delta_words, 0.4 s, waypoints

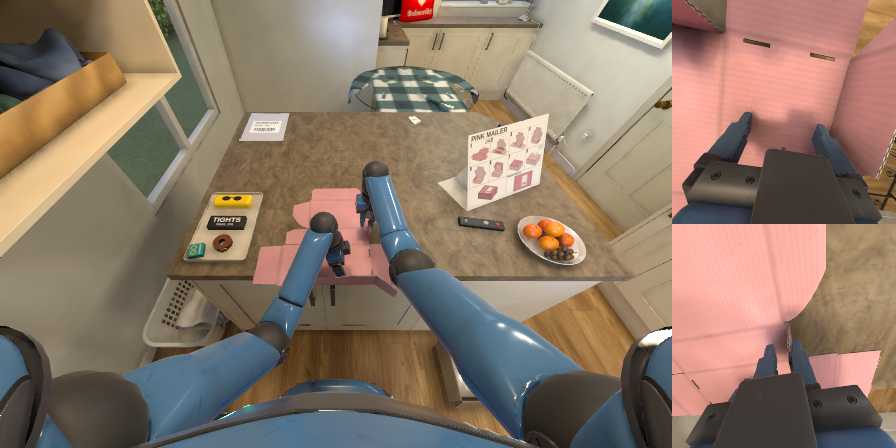R 114 692 558, -2 100 -5, 100 2 2, 24. L 21 735 411, 24 97 1, 1 0 -100, 88. Base. Head 0 52. Camera 1663, 0 78 62, 100 0 0

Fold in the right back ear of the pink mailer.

R right 12 away 11 tipnear 5 tipright 2 L down 14 near 1 tipaway 0 open 2 B500500500 E498500
